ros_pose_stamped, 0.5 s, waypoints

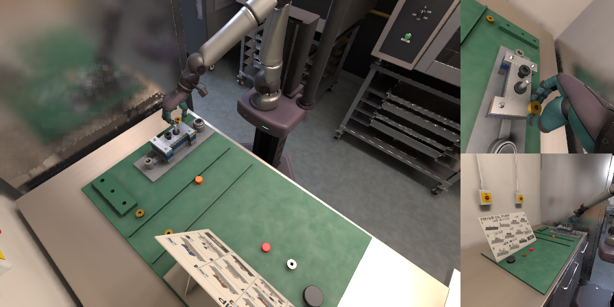R 447 -152 115, 0 0 -100, 94 -35 0, 26, tips 15 23 124, 24 63 125, 6 64 125, -10 42 56, -22 42 51. Base. Camera 849 449 817, -47 -38 -79, -65 76 2
pose: {position: {x: 0.4475, y: -0.1522, z: 0.1147}, orientation: {x: 0.821, y: 0.571, z: 0.001, w: 0.002}}
gripper: {position: 0.0261}
thumb: {thumb_x: 0.0145, thumb_y: 0.0225, thumb_z: 0.1244}
index: {index_x: 0.0242, index_y: 0.0631, index_z: 0.1255}
middle: {middle_x: 0.0063, middle_y: 0.0641, middle_z: 0.1250}
ring: {ring_x: -0.0104, ring_y: 0.0421, ring_z: 0.0562}
little: {little_x: -0.0219, little_y: 0.0418, little_z: 0.0513}
base: {forward: 0.0000, left: 0.0000, turn_left: 0.000}

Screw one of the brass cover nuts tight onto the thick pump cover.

pose: {position: {x: 0.4554, y: -0.1549, z: 0.1162}, orientation: {x: 0.821, y: 0.571, z: 0.001, w: 0.002}}
gripper: {position: 0.0507}
thumb: {thumb_x: 0.0155, thumb_y: 0.0141, thumb_z: 0.1244}
index: {index_x: 0.0243, index_y: 0.0792, index_z: 0.1256}
middle: {middle_x: 0.0063, middle_y: 0.0791, middle_z: 0.1250}
ring: {ring_x: -0.0098, ring_y: 0.0388, ring_z: 0.0626}
little: {little_x: -0.0211, little_y: 0.0383, little_z: 0.0579}
base: {forward: -0.0001, left: 0.0001, turn_left: 0.000}
